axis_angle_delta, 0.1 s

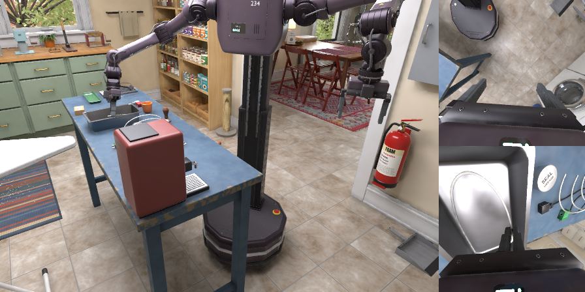R 289 -636 66, 42 14 -90, 50 79 36, 5. L 393 470 261, 0 0 -100, 0 100 0, 110. Base. Camera 1376 368 612, -82 -32 -46, -37 93 1

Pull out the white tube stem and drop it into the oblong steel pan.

right position: 0.0 0.0 -2.3; rotation: -0.87 0.47 -0.11 0.6; gripper: 0.0
left position: 0.0 0.0 0.0
base: 0.0 0.0 0.0
